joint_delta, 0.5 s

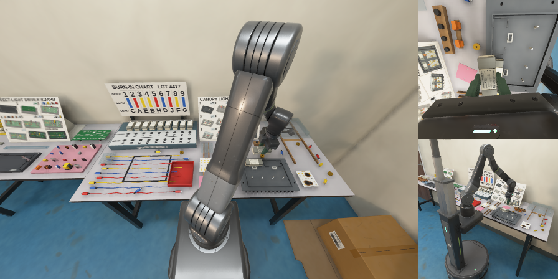R joints 34 33 96 8 48 -135, 408 -288 139, 11 5 -99, -99 -9 -12, 34. Torso joints 465. Base. Head 0 45. Camera -88 -2 709, 71 0 -71, 0 -100 0

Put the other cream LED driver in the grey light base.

R596585445511469447491 B500500500
